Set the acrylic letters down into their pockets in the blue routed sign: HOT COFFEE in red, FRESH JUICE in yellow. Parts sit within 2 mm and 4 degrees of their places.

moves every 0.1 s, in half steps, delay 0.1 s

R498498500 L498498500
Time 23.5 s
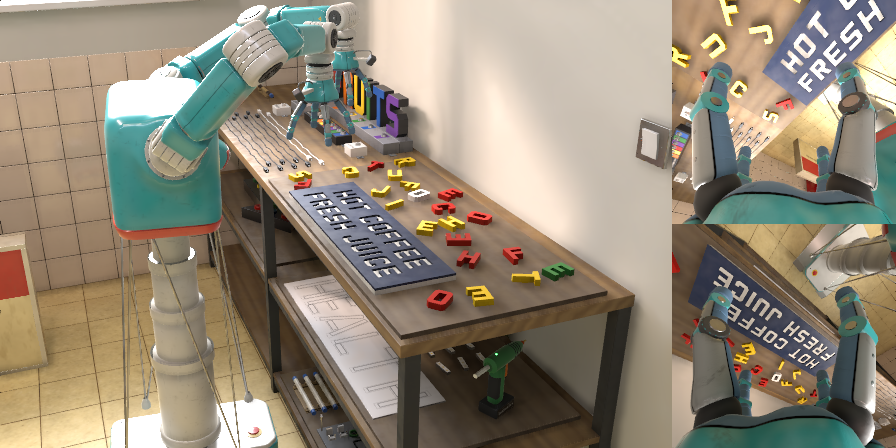C523 R495626684499600500475500597126t500427623i572500623m500572623r428500623e468566617 L508630784499600499526500403126t500573623i573500623m500427623r427500623e447587821

B499500497
B498500489
B496500476
R495496497 L497494497 B494500464
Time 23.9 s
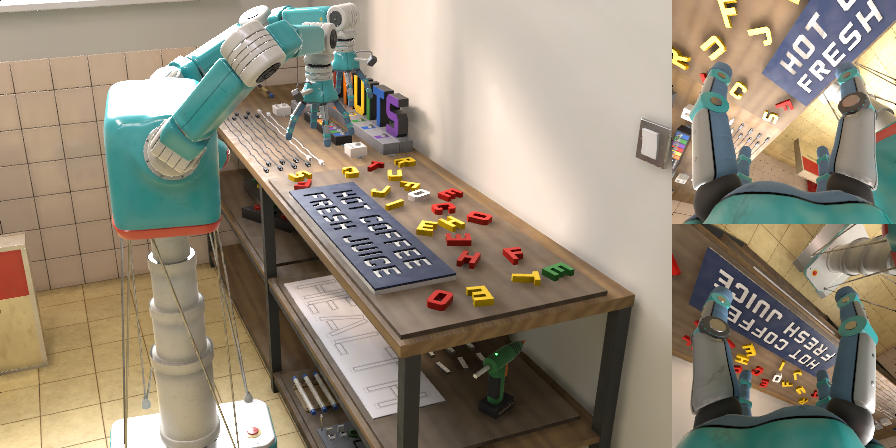C523 R494626683499600500477500597126t500427623i572500623m500572623r428500623e466566617 L509630782499600499524500403126t500573623i573500623m500427623r427500623e447587820

B492499455
L499496498 B491497446
B489496437
L502500499 B488494427
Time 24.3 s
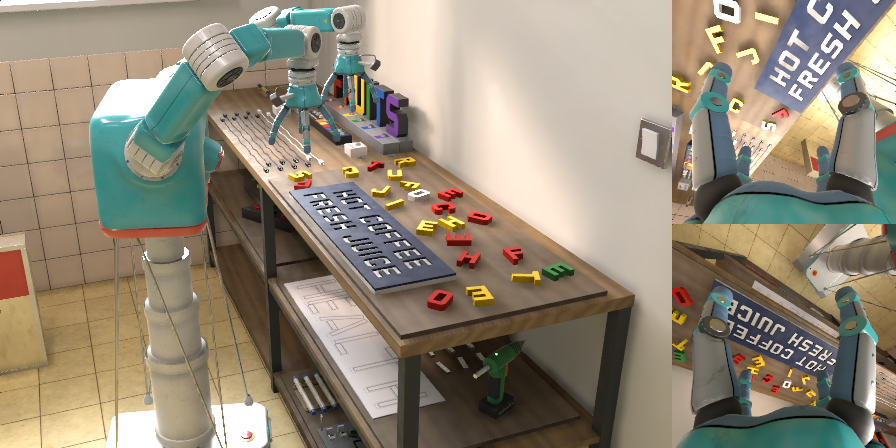C523 R483626669499600500491500600126t500427623i572500623m500572623r428500623e445566608 L513630765499600499509500400126t500573623i573500623m500427623r427500623e459587811

R499498498 L499498498 B487493418
R499498498 B487491411
B487489406
L500498498 B487487404
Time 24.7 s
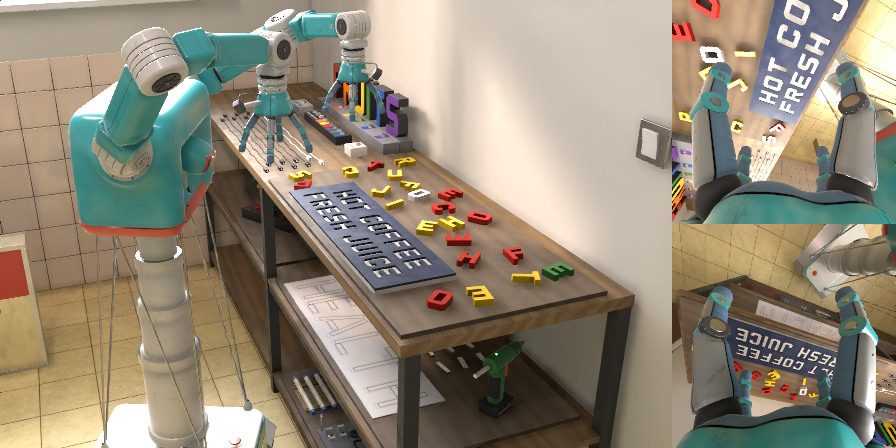C523 R469626655499600500509500600126t500427623i572500623m500572623r428500623e425566602 L514630744499600500492500400126t500573623i573500623m500427623r427500623e468587802

B488485402
B490483401
R500498498 L500498498 B491481407
B493479417
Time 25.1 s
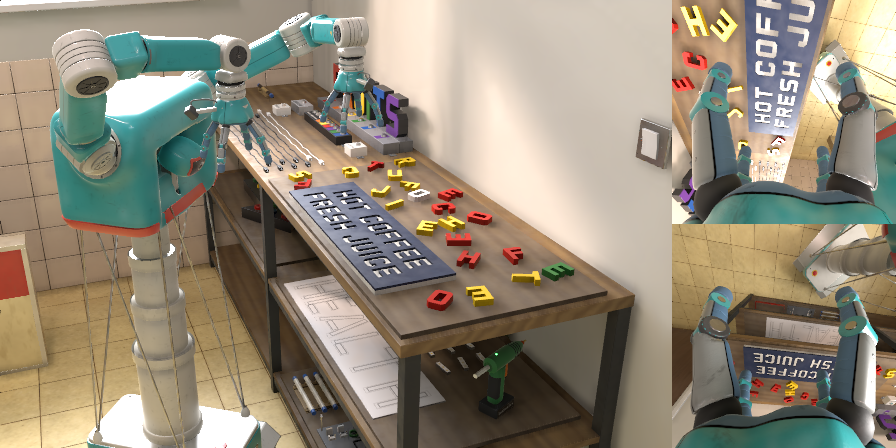C523 R449626641499600501530500595126t500427623i572500623m500572623r428500623e394566599 L513630718499600500471500404126t500573623i573500623m500427623r427500623e480587785

B494477429
L500498502 B495475444
B496473457
B498472468
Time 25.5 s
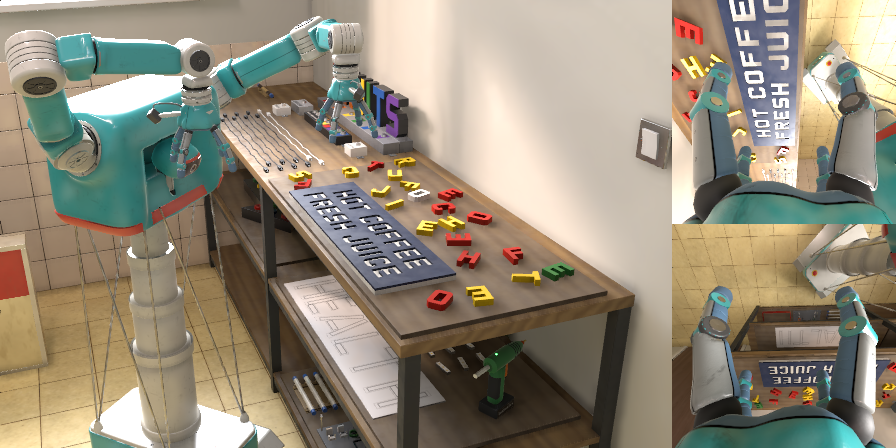C523 R434626634499600501545500589126t500427623i572500623m500572623r428500623e371566601 L509630700499600500455500410126t500573623i573500623m500427623r427500623e488587769

R502498500 L500498500 B499470484
B503469491
B508469485
B514468487
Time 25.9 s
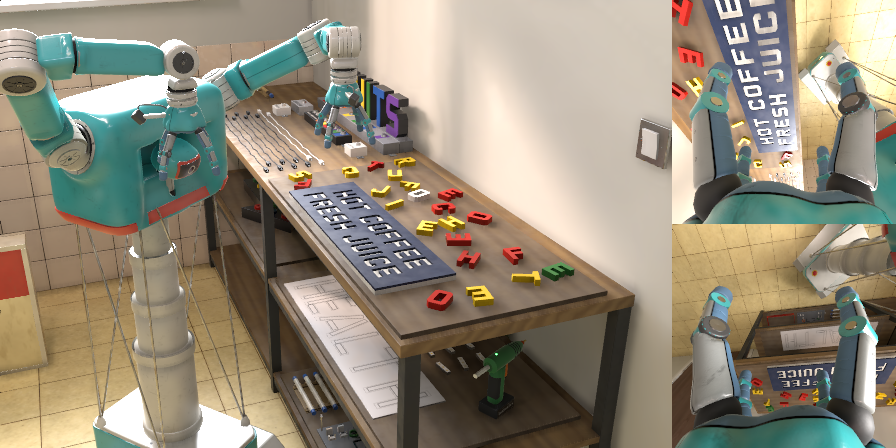C523 R427625630499600500553500585126t500427623i572500623m500572623r428500623e362566603 L508630689499600500447499415126t500573623i573500623m500427623r427500623e493587760

L505500497 B519467483
B524466470
L500498500 B528465462
B531464455
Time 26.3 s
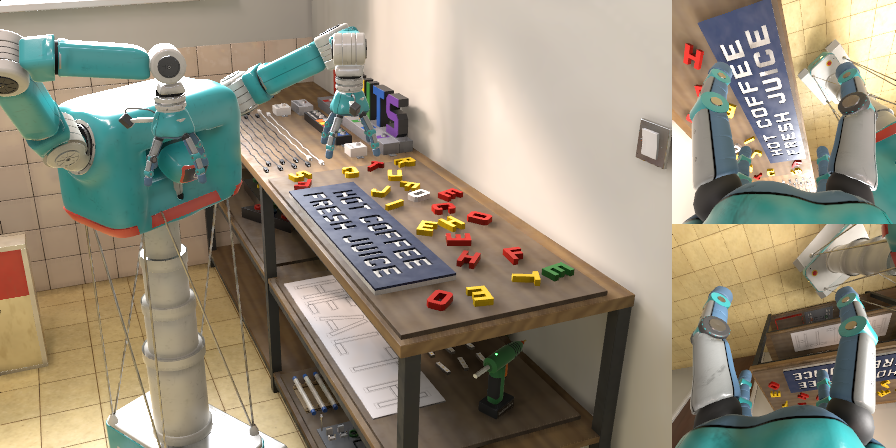C523 R424626619499600501563500578126t500427623i572500623m500572623r428500623e355566602 L512630668499600500437500422126t500573623i573500623m500427623r427500623e504587742

B534462449
R498498500 B537460445
L499498498 B537459444
B536457445
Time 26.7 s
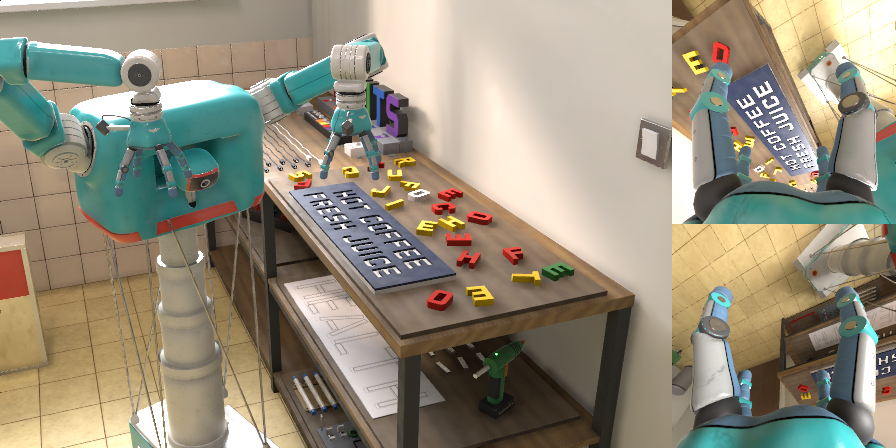C523 R416626603499600501578500562126t500427623i572500623m500572623r428500623e345566601 L512630632499600500422500437126t500573623i573500623m500427623r427500623e520587707

B535455449
R500498500 B532453455
B529451462
L500498502 B525449470
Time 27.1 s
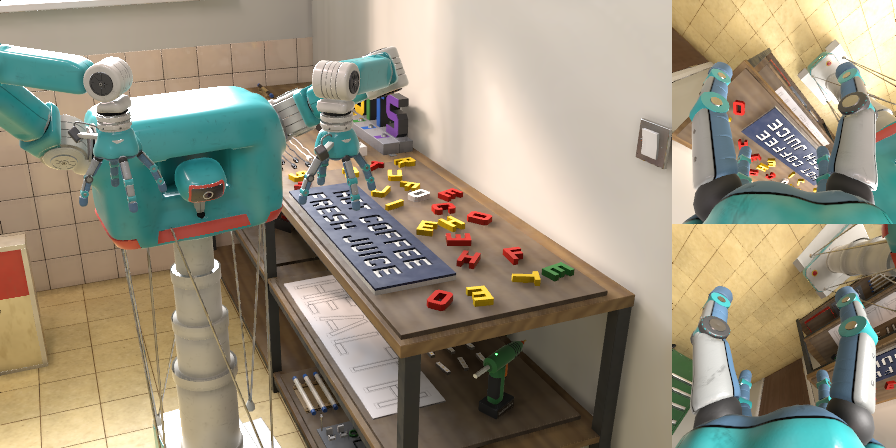C523 R403626588500600501591500542126t500427623i572500623m500572623r428500623e333566603 L504630593499600501409500458126t500573623i573500623m500427623r427500623e529587659

B519447480
B513446491
B507444503
L500494508 B502443514
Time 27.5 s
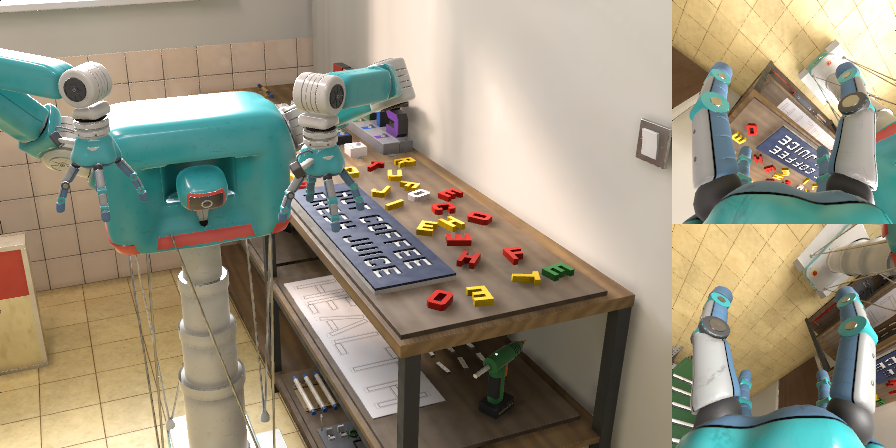C523 R398626582500600501594500533126t500427623i572500623m500572623r428500623e330566604 L498631577499600501406500466126t500573623i573500623m500427623r427500623e530587643

R500496506
hold
hold
R494498499 L492498498
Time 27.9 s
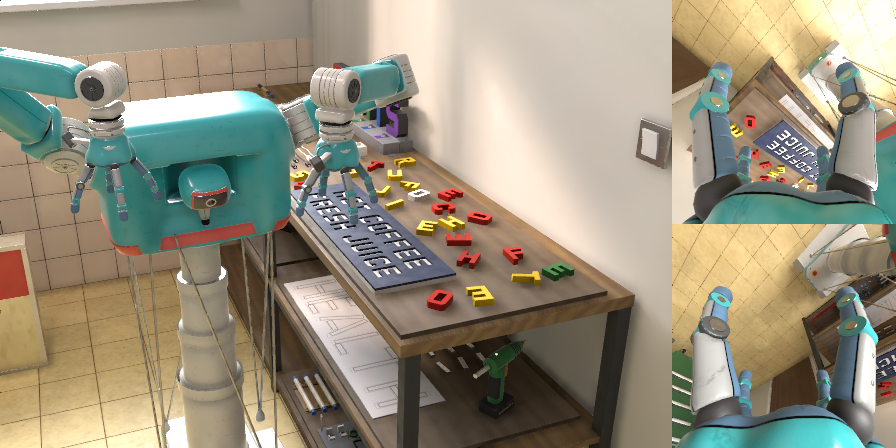C523 R404626582499600501592500539126t500427623i572500623m500572623r428500623e334566599 L504630583499600501408499461126t500573623i573500623m500427623r427500623e532587649

hold
hold
hold
L503496505
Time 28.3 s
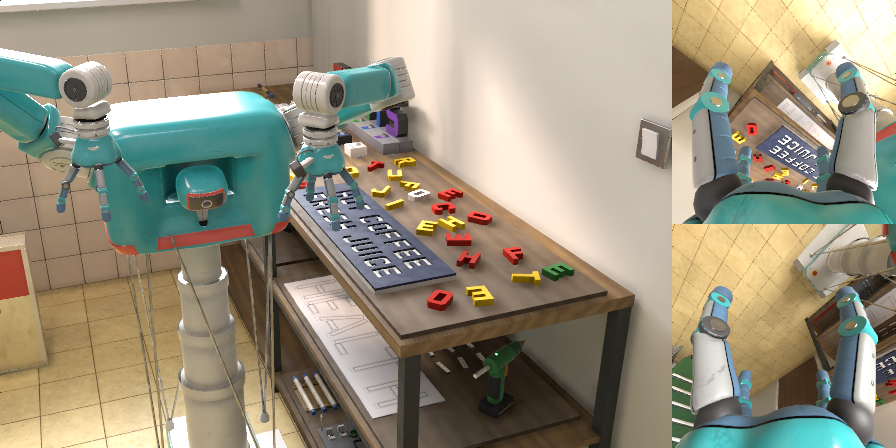C523 R400626581500600501594500535126t500427623i572500623m500572623r428500623e330566603 L500630579499600501406500465126t500573623i573500623m500427623r427500623e530587643

hold
L497496503 B500500497
L497498497i504500498r496500498
Li511500494r489500494
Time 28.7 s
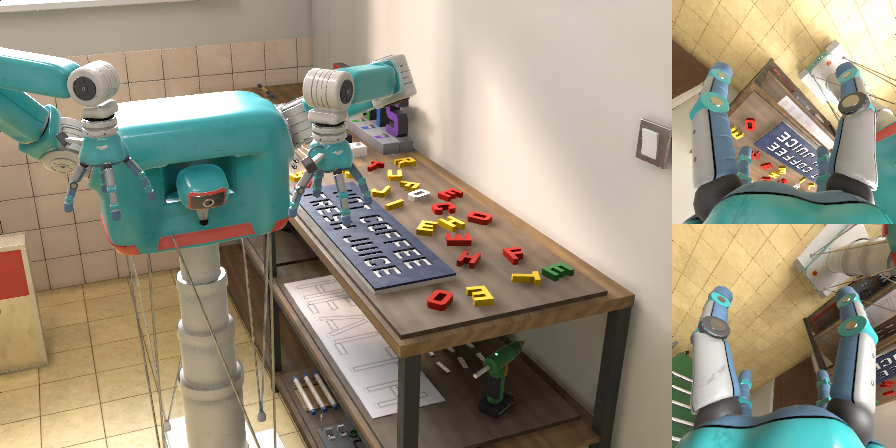C523 R403626581500600501592500538126t500427623i572500623m500572623r428500623e333566600 L503630583499600501408500461126t500573623i573500623m500427623r427500623e532587648

R497498503 L500498502i516500491r484500491
R496496507 Li519500488r481500488
R501496502 L501496504
Li508500494r492500494
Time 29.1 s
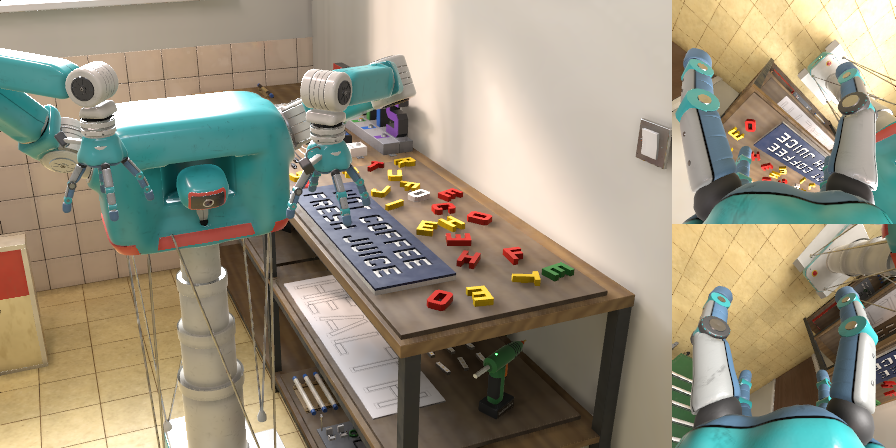C523 R402626582500600501593500537126t500427623i572500623m500572623r428500623e332566600 L502630582499600501407500462126t500573623i590500613m500427623r410500613e531587647

Li504500497r496500497
hold
L499496504t500496500m500504500
L507502506500496500500t500488500m500512500
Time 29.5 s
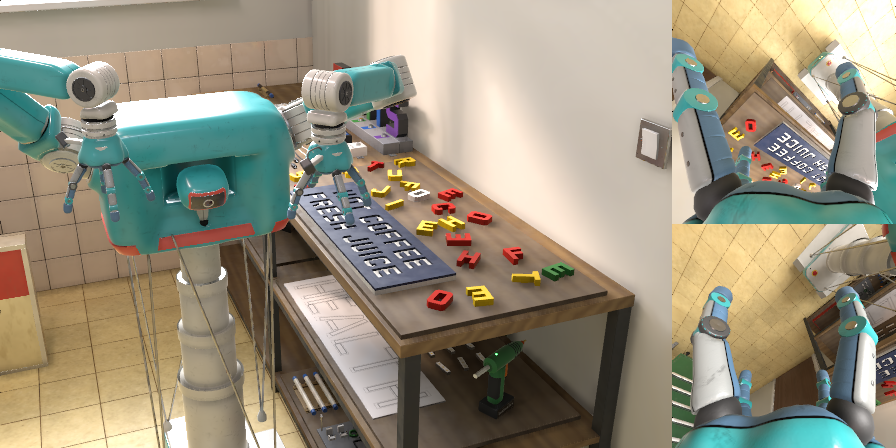C523 R402626582500600501593500537126t500427623i572500623m500572623r428500623e333566600 L502630582499600501407500462126t500572623i596500608m500427623r404500608e531587647

L519512513500490500500t500488500m500512500
L544530528500478500500t500490500m500511500
L568548540500466500500t500493500m500511500
L586562549500458500500t500495500m500511500
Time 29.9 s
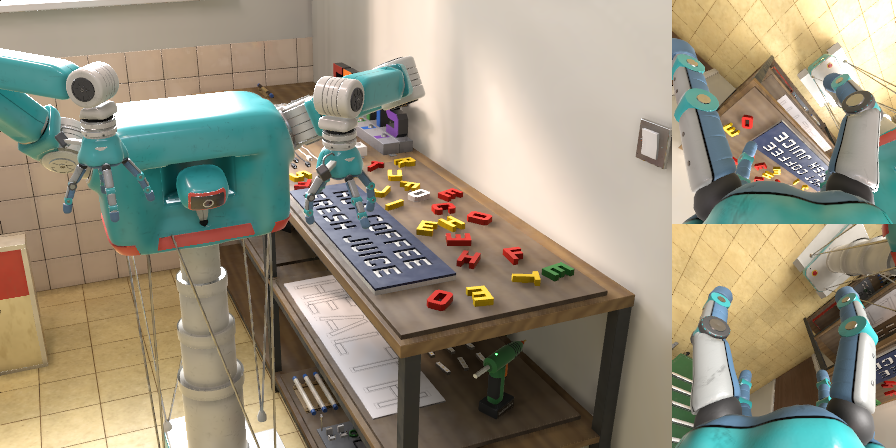C523 R402626581500600501593500537126t500427623i572500623m500572623r428500623e333566600 L511637587499600501415500448101t500558624i596500609m500443624r404500609e540590653

R500498502 L593568555500454500500t500495500m500511500
L595570557498452500500t500494500m500511500
L595568555498452500500t500493500m500510500
L595568555500452500500t500492500m500505500e542522569
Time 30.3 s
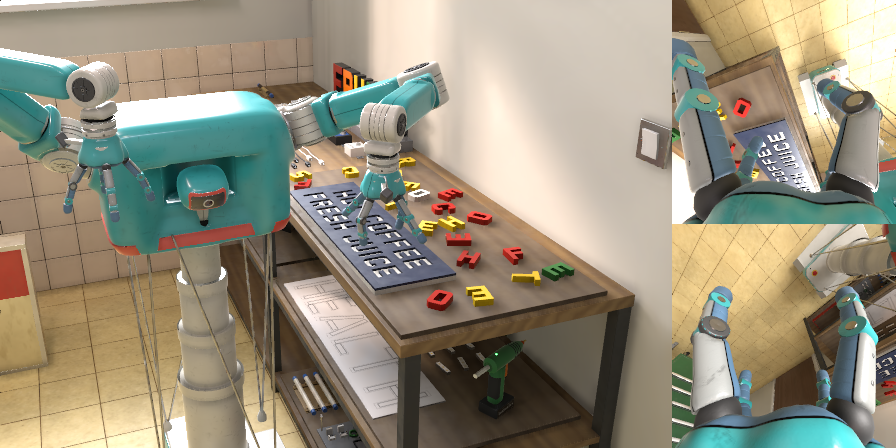C523 R402626581500600501593500537126t500427623i572500623m500572623r428500623e332566600 L529651597500600500435500424084t500552624i596500609m500454624r404500609e550595665

L595570555500452500500t500492500m500503500
L595570555500452500500t500493500
L597570556500452500500t500496499i499500500m500514497r501500500
L595568555500452500500i500500499m500501500r500500499
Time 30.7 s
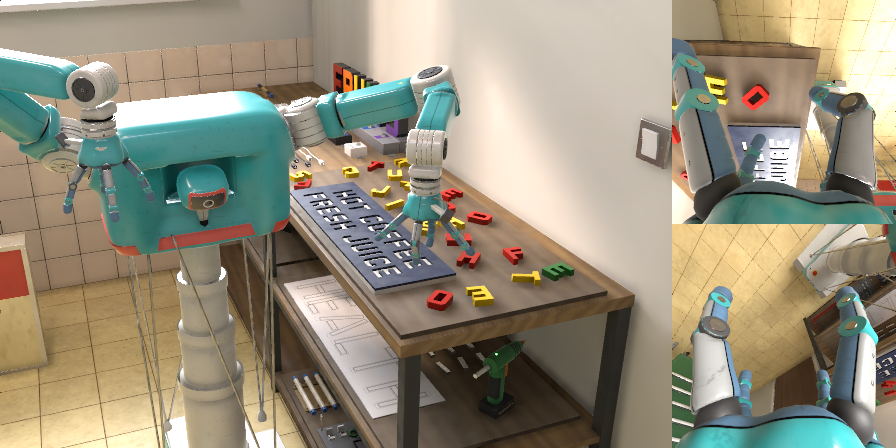C523 R402626581500600501593500537126t500427623i572500623m500572623r428500623e332567600 L550666610500600500467500406070t500543624i596500609m500459623r404500609e559600679

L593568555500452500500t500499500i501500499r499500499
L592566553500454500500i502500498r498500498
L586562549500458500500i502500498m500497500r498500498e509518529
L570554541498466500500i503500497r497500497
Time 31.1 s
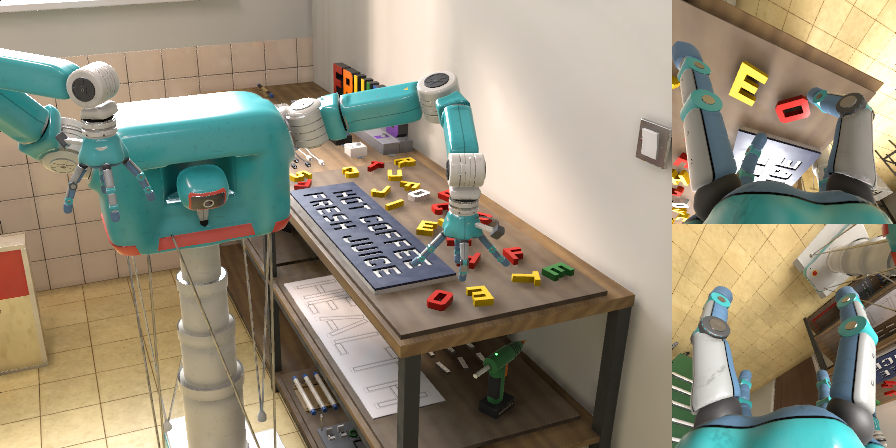C523 R402626581500600501593500538126t500427623i572500623m500572623r428500623e333567600 L571682622499600500502500400068t500541623i593500611m500460623r407500611e563606690

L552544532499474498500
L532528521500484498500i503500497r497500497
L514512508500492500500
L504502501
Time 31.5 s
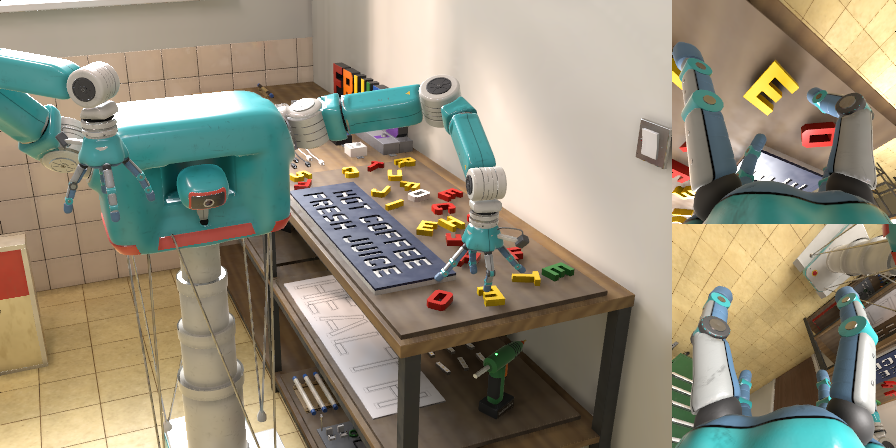C523 R402626581500600501593500538126t500427623i572500623m500572623r428500623e333566600 L581690628500600500519500402068t500541623i593500611m500459623r407500612e564610693

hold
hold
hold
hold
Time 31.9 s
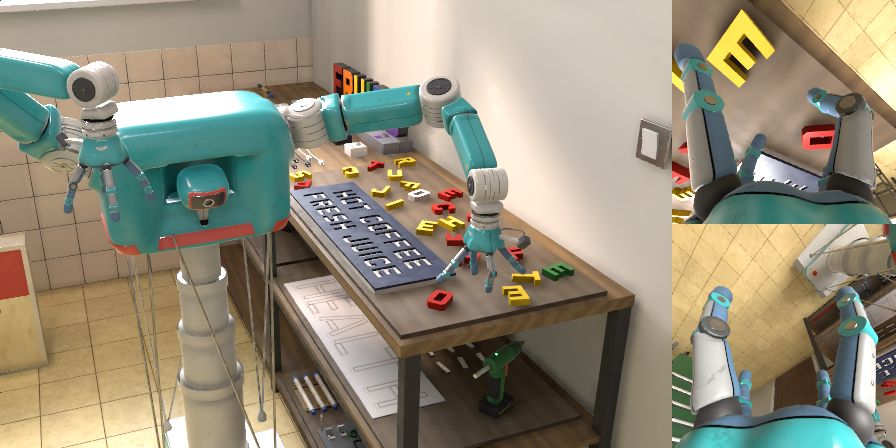C523 R402626581500600501593500538126t500427623i572500623m500572623r428500623e333566600 L581691628500600500519500402068t500541623i592500612m500459623r408500612e564610693

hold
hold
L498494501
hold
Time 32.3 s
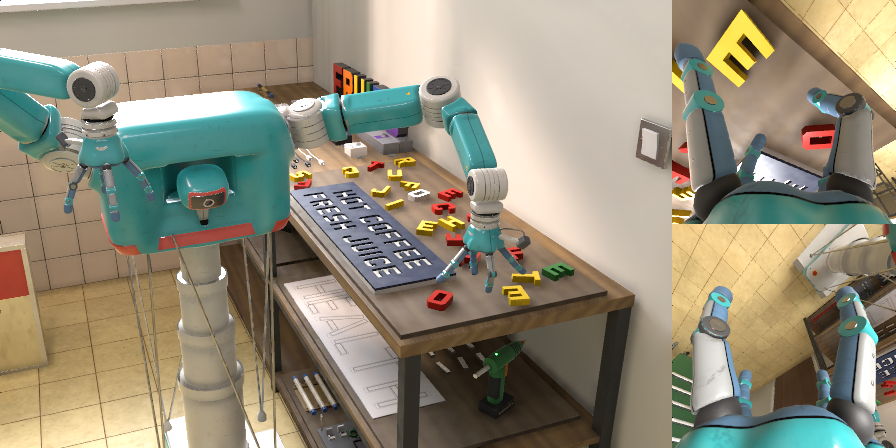C523 R402626581500600501593500538126t500427623i572500623m500572623r428500623e333566600 L581691628500600500519500402068t500541623i592500612m500459623r408500612e564610693

hold
hold
L510498501
L524498502500502500500
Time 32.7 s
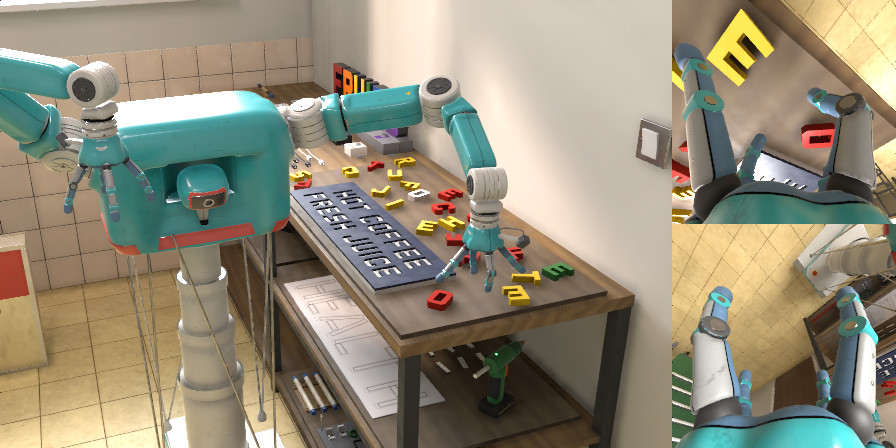C523 R402626581500600501593500538126t500427623i572500623m500572623r428500623e333566600 L582690628500600500519500402068t500541623i592500612m500459623r408500612e564610693

L549500502500506500500
L571500504500508500500
L573500504500506500500
L563500504500506500500
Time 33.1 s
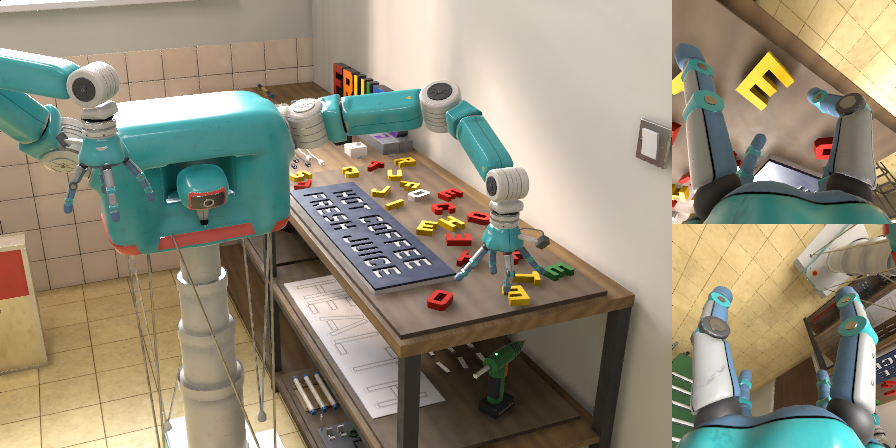C523 R402626581500600501593500538126t500427623i572500623m500572623r428500623e333566600 L593691628500600500515500401068t500541623i592500612m500459623r408500612e564612691

L541498502
L520498503500502498500
Lr495500495
Lr497500497
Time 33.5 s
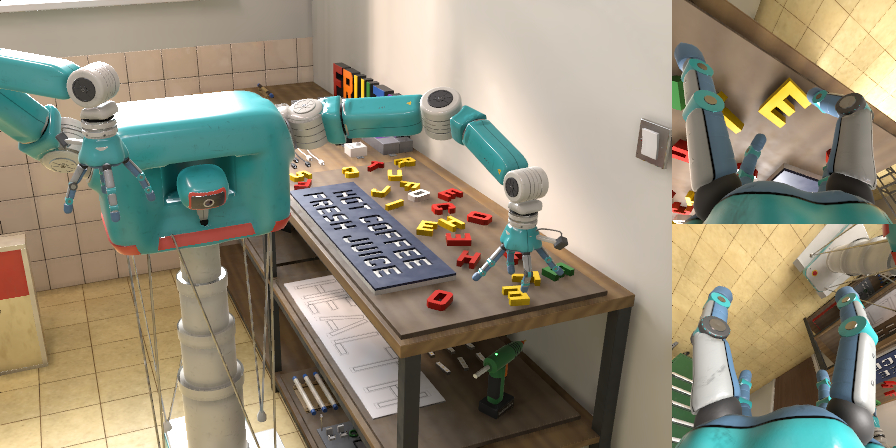C523 R402626581500600501593500538126t500427623i572500623m500572623r428500623e333566600 L601691629500600500513500401068t500541623i592500612m500459623r408500612e564615687

hold
Lr497500497
hold
Lr497500497
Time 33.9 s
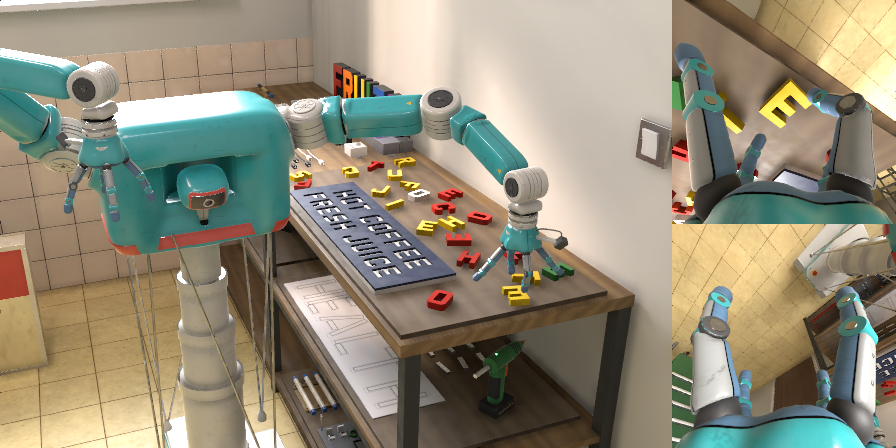C523 R402626581500600501593500538126t500427623i572500623m500572623r428500623e333566600 L601691629500600500513500401068t500541623i592500612m500459623r408500612e564615687

hold
hold
L502500500
L501506502
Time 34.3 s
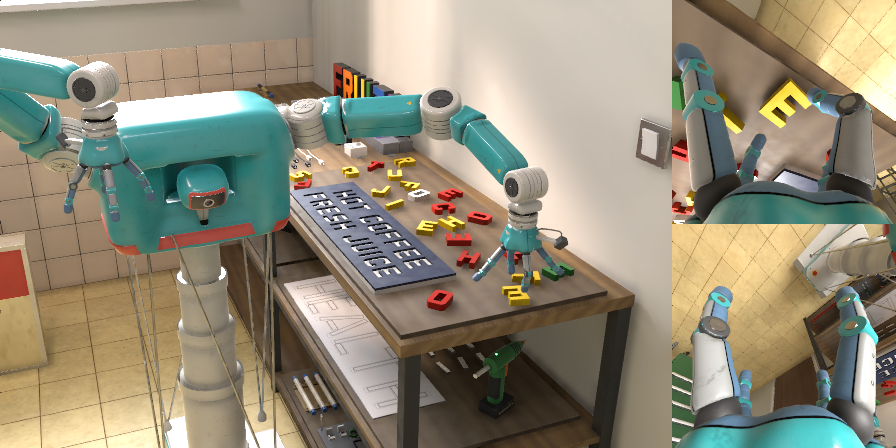C523 R402626581500600501593500538126t500427623i572500623m500572623r428500623e333566600 L601691629500600500513500401068t500541623i592500612m500459623r409500613e564615687

L500516502
L500522502
L500524502
L500522500
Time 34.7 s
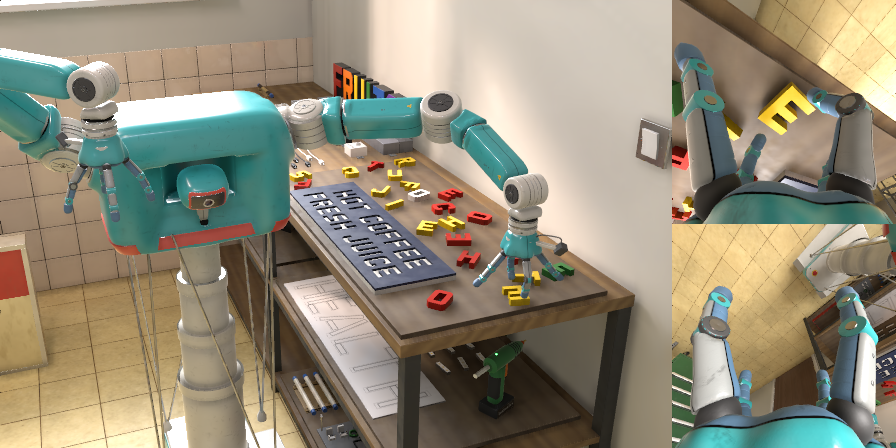C523 R402626581500600501593500538126t500427623i572500623m500572623r428500623e333566600 L601695629500600500513500401068t500541623i592500612m500459623r409500613e564617686

L500516500
L500510502
hold
hold
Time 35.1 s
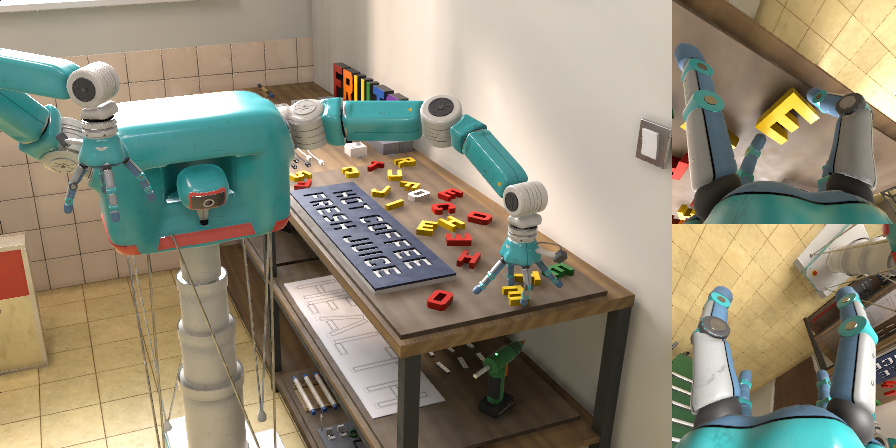C523 R402626581500600501593500538126t500427623i572500623m500572623r428500623e333566600 L601699629500600500513500401068t500541623i592500612m500459623r409500613e564619685

hold
Lt500492500i506500494m500508500r494500494
L500498500
hold
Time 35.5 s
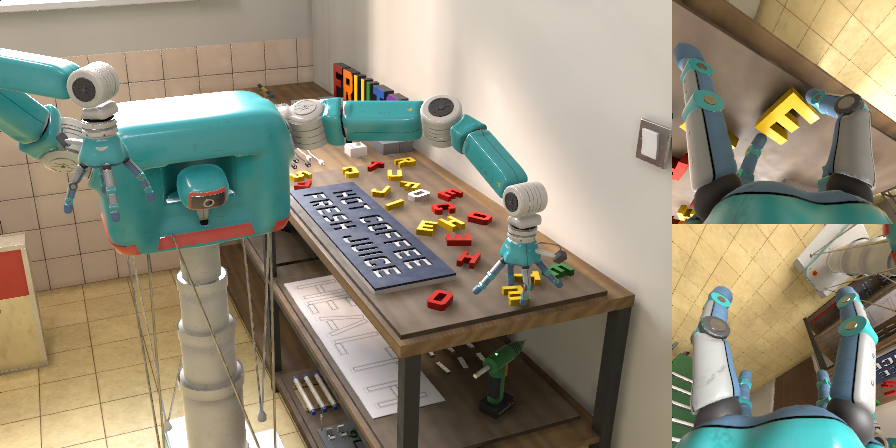C523 R402626581500600501593500538126t500427623i572500623m500572623r428500623e333566600 L601699629500600500513500401059t500536624i594500611m500464623r407500612e564619685

Li506500494r494500494
Lt500496499i506500494m500506499r494500494
Lt500494499i506500494m500508499
Lt500493498m500510498r494500494
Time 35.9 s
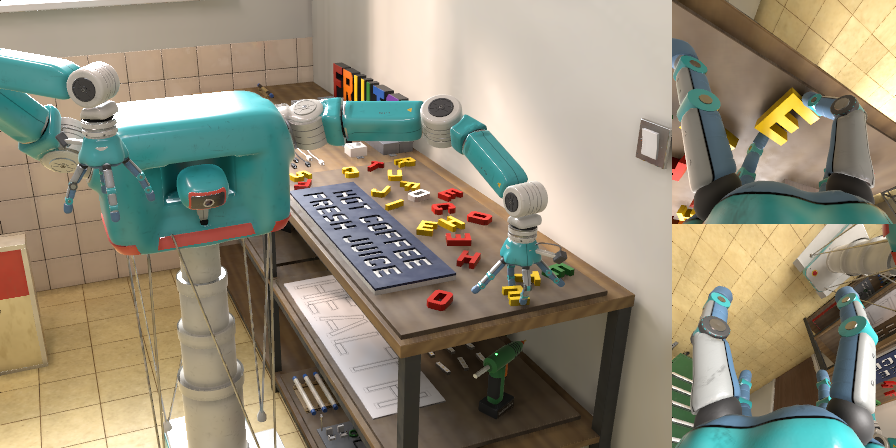C523 R402626581500600501593500538126t500427623i572500623m500572623r428500623e333566600 L601699629500600500513500401057t500535623i596500608m500465623r405500610e564619685

Lt500491498m500512498r494500494
Lt500491497m500513497
L498498500t500490497m500515496
hold
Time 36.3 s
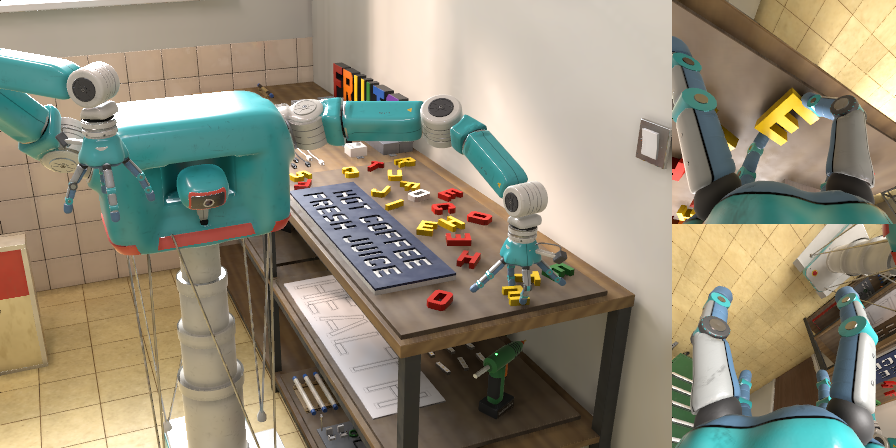C523 R402626581500600501593500538126t500427623i572500623m500572623r428500623e333566600 L601699629500600500513500401055t500534623i599500606m500465624r402500606e564619685

hold
L500490502
L500480502
L497468503498498500500
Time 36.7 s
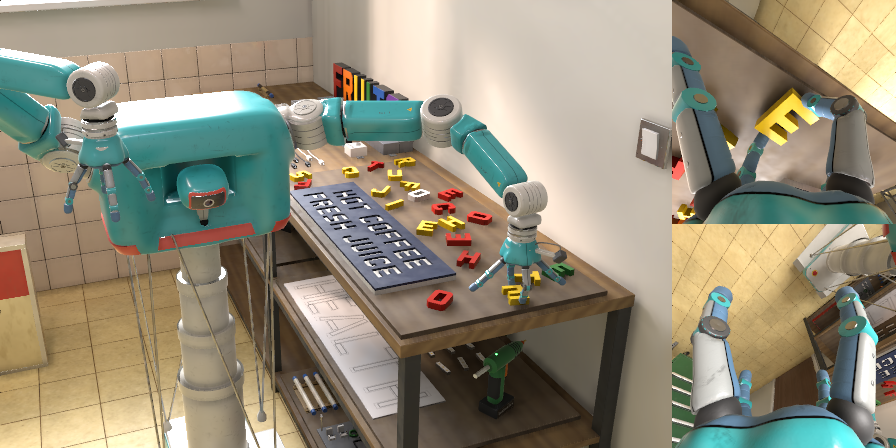C523 R402626581500600501593500538126t500427623i572500623m500572623r428500623e333566600 L601698629500600501513500401055t500534623i599500606m500465623r401500606e564619685

L491460504498494500500
L469458515500478502500
L442464524500456502500e501456546
L415478534500436500500
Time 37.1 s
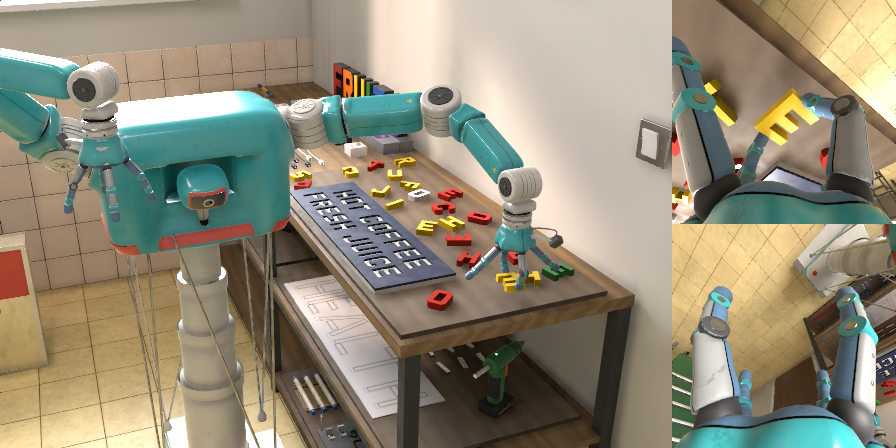C523 R402626581500600501593500538126t500427623i572500623m500572623r428500623e333566600 L597691631500600500525500403055t500534623i599500606m500465623r401500606e564614690

L395490539500422500500
L388498543500416502500
L385500545501414502500
L384498542501412502500
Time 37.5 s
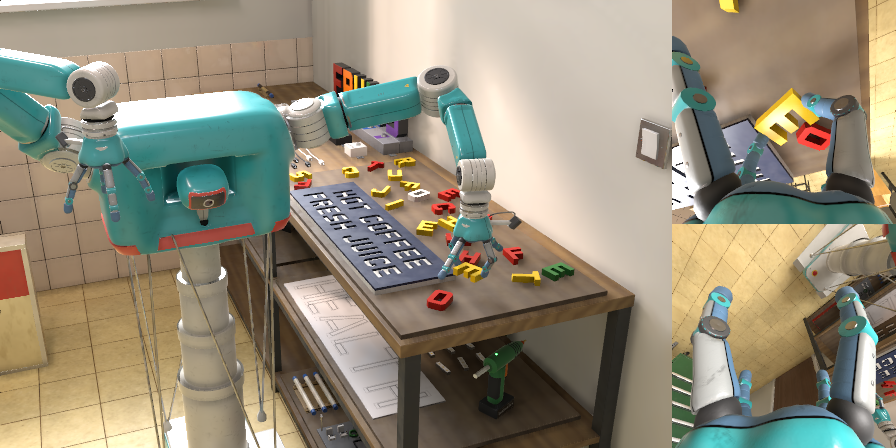C523 R402626581500600501593500538126t500427623i572500623m500572623r428500623e333566600 L574689639501600500574499432055t500534623i599500606m500465623r401500605e563606703

R498498501 L384498542500412502500
L386498543500414502500
L388500541501416502500
L395502539501422502500
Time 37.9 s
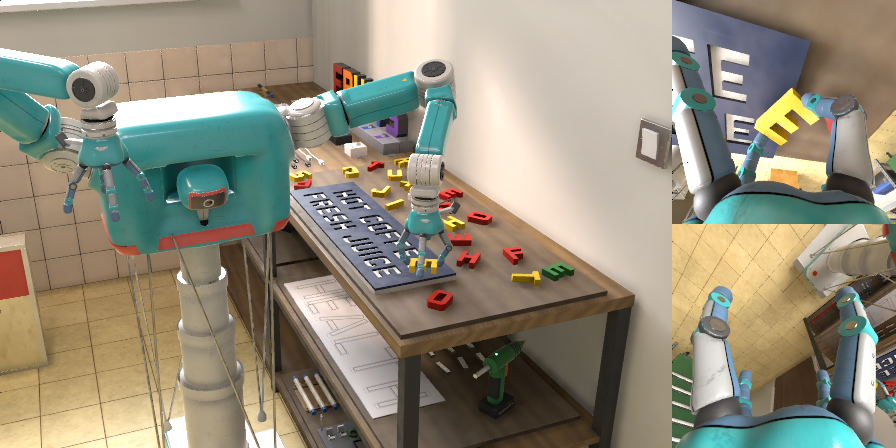C523 R402626582500600501593500538126t500427623i572500623m500572623r428500623e332566600 L549689647501600500600499491055t500534623i599500606m500465623r401500605e562604711

L415508532500436502500
L440512524500452502500
L465510514501472502500
L484506506502488500500
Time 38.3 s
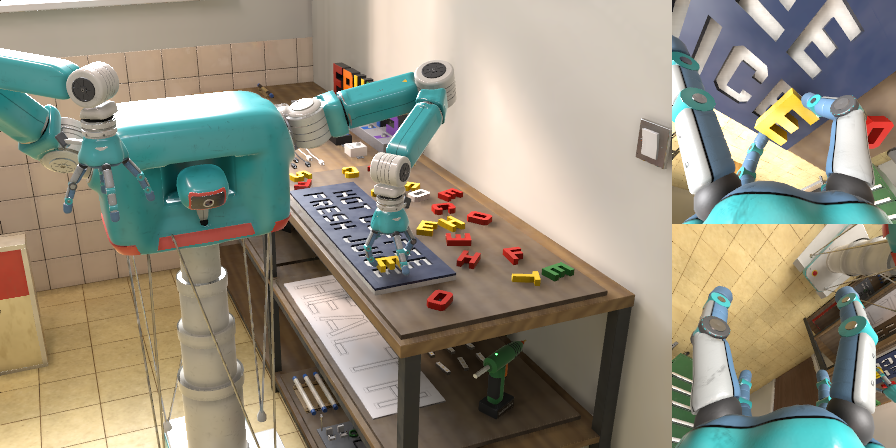C523 R402626582500600501593500538126t500427623i572500623m500572623r428500623e332566600 L533691653500600500595500533055t500534623i599500606m500465623r401500605e562605711

L495502503500496500500
hold
hold
hold
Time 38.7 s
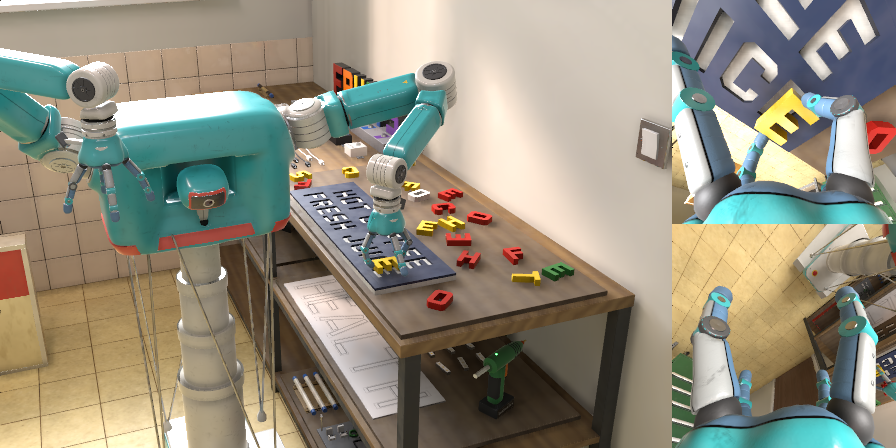C523 R402626582500600501593500538126t500427623i572500623m500572623r428500623e332566600 L532692654500600500594500535055t500534623i599500606m500465623r400500605e563605710

hold
hold
hold
hold
hold
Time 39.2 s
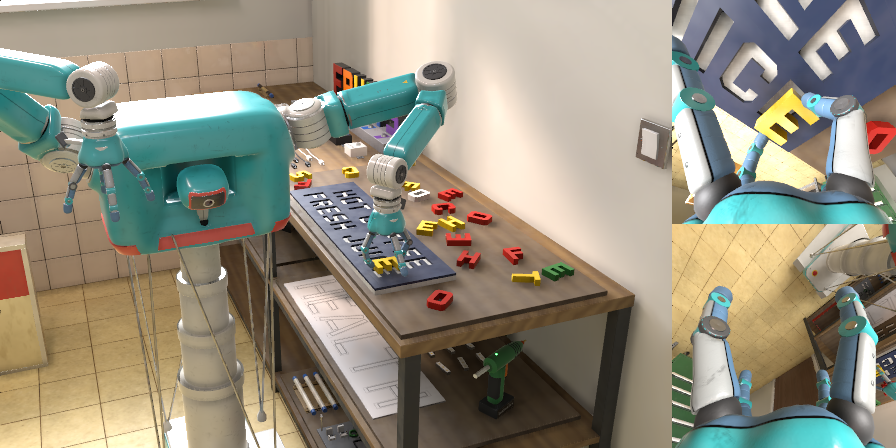C523 R402626582500600501593500538126t500427623i572500623m500572623r428500623e332566600 L532692654500600500594500535055t500534623i599500606m500465623r400500605e563605710

L500498502
hold
hold
L501498502
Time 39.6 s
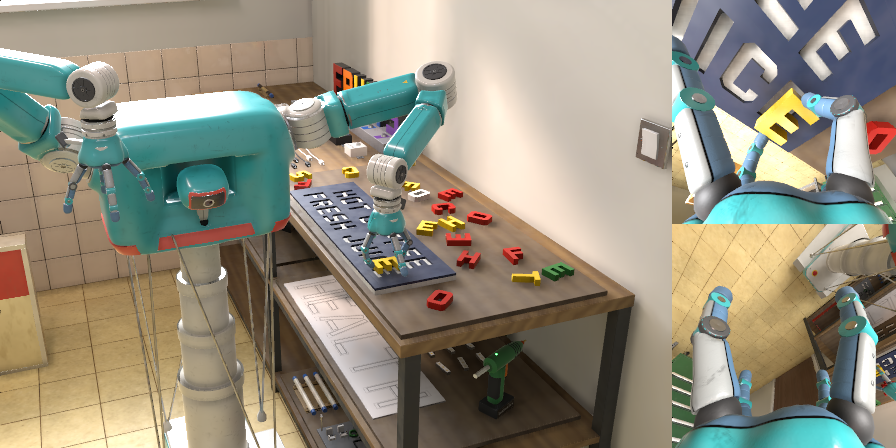C523 R402626582500600501593500538126t500427623i572500623m500572623r428500623e332566600 L532692654500600500594500535055t500534623i599500606m500465623r400500605e563605710

L501500504
L500502506500498500500
L500502506
L500502506
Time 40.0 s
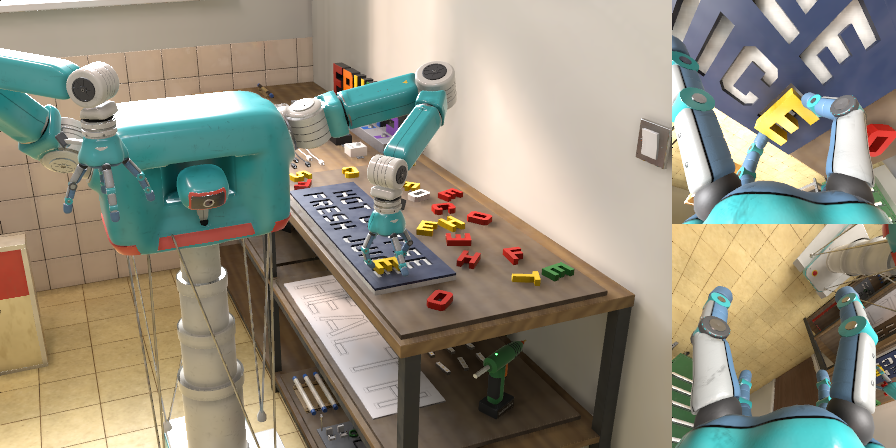C523 R402626582500600501593500538126t500427623i572500623m500572623r428500623e332566600 L532693654500600500593500536055t500534623i599500605m500465623r400500605e563605711

L501504504
L500504502502500500500
L500504500e501496490
L500506500
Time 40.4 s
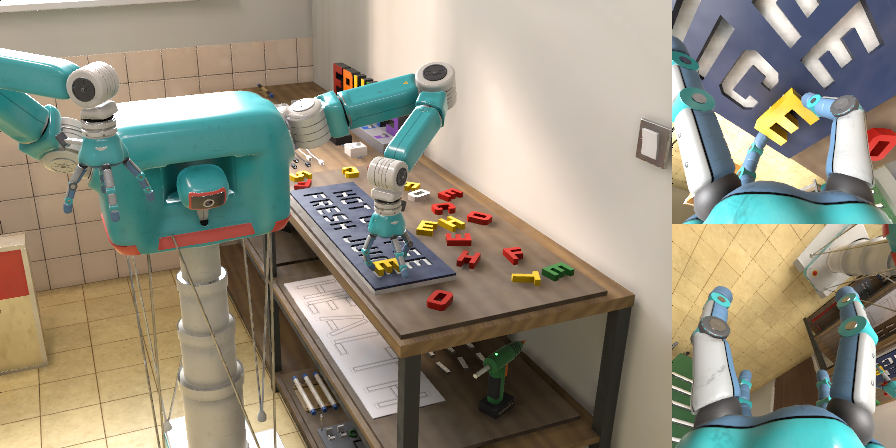C523 R402626582500600501593500538126t500427623i572500623m500572623r428500623e332566600 L532694655500600501593500536055t500534623i599500605m500465623r400500605e563606711

L500506500
L500506502
L500502502
L500500502
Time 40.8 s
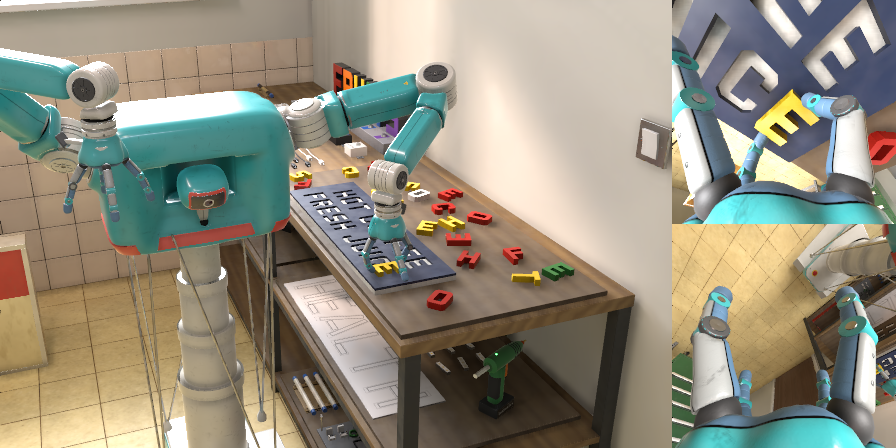C523 R402626582500600501593500538126t500427623i572500623m500572623r428500623e332566600 L532696655500600501593500536055t500534623i599500605m500465623r400500605e563606709

hold
hold
Lt500499500i501500499m500502500r500500499
Lt500499500i501500500m500501500
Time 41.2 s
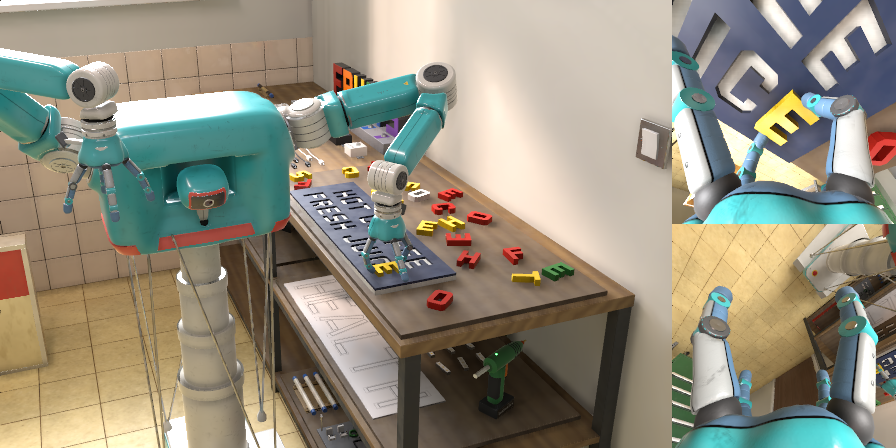C523 R402626582500600501593500538126t500427623i572500623m500572623r428500623e332566600 L532696655500600501593500536055t500534623i599500605m500465623r400500605e563606709

Lt500501500m500499500
L500496500t500501500m500498500r498500498
L500494500t500503500i499500501m500497500
L500490500t500504500i499500501m500496500
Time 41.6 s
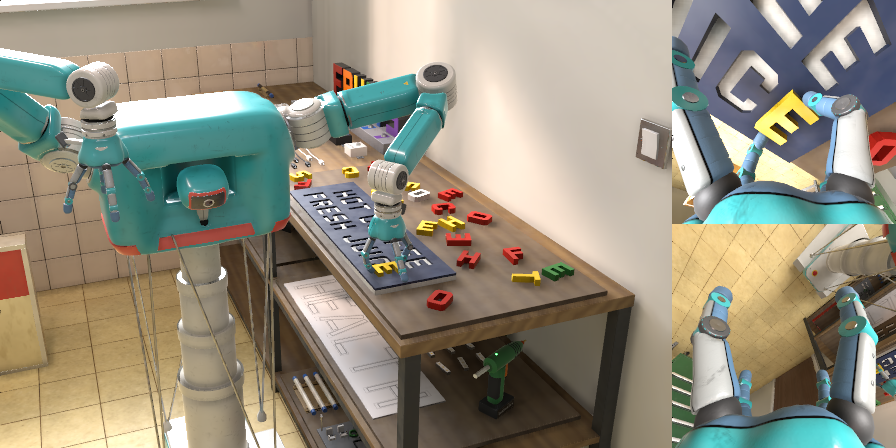C523 R402626582500600501593500538126t500427623i572500623m500572623r428500623e332566600 L532696655500600501593500536059t500536623i598500606m500463624r403500608e563606709

L500482500t500504500i499500502m500496500r499500499
L500476498498506500500t500503500r501500501
L506476491500524500500
L517480484500542500500i499500501r501500501
